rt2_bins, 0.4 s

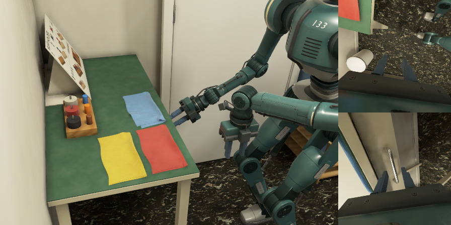R 517 -217 713, 86 0 -50, -50 0 -86, 36. L 451 210 871, 0 0 -100, -100 0 0, 40. Base. Camera 936 942 1583, -27 -79 -55, -95 31 4

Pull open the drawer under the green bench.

0 147 128 119 128 128 128 171 128 128 128 128 128 128 163 128 128 128
